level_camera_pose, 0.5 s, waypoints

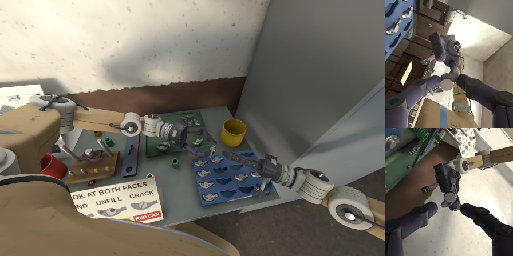R 111 376 237, -91 -2 42, -25 -78 -58, 28, tips 0 -22 146, 0 22 147. L 60 374 262, 91 -1 -42, 17 -90 39, 18, tips 0 17 146, 0 -17 146. Base. Head 25 47. Camera 1347, 0 73 68, 100 0 0
R528594309409498542475422442028t500500500i500500500 L515593315591499458517410539018t500500500i500500500 B500500500 E500500

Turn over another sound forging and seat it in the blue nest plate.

R520594312410497543475422443028t500499500 L516593316591499458517410539003t500490496i500514494 E499500
